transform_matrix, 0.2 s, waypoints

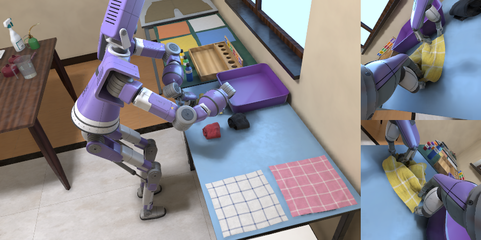R 543 -52 781, 13 4 -99, -18 98 2, 28, tips 15 25 124, 21 68 125, 4 68 125, -12 69 122. L 387 10 775, -4 14 -99, -93 -37 -2, 3, tips 15 -40 122, 21 -57 124, 4 -59 124, -13 -56 122. Base. Camera 203 -1318 1876, 6 75 -66, 97 -20 -13
right matrix: -0.976 -0.175 0.127 0.543 -0.171 0.984 0.045 -0.052 -0.133 0.022 -0.991 0.781; gripper: 0.028; thumb: 0.015 0.025 0.124; index: 0.021 0.068 0.125; middle: 0.004 0.068 0.125; ring: -0.012 0.069 0.122
left matrix: 0.372 -0.928 -0.037 0.387 -0.917 -0.373 0.140 0.010 -0.143 -0.018 -0.990 0.775; gripper: 0.003; thumb: 0.015 -0.040 0.122; index: 0.021 -0.057 0.124; middle: 0.004 -0.059 0.124; ring: -0.013 -0.056 0.122
base: 0.000 0.000 0.000

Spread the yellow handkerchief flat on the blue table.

right matrix: -0.973 -0.209 0.101 0.540 -0.204 0.977 0.058 -0.050 -0.111 0.036 -0.993 0.782; gripper: 0.038; thumb: 0.015 0.020 0.124; index: 0.021 0.073 0.125; middle: 0.004 0.073 0.125; ring: -0.012 0.074 0.122
left matrix: 0.371 -0.928 -0.038 0.387 -0.917 -0.373 0.139 0.010 -0.143 -0.017 -0.990 0.775; gripper: 0.000; thumb: 0.016 -0.045 0.121; index: 0.021 -0.055 0.124; middle: 0.004 -0.058 0.124; ring: -0.013 -0.055 0.122
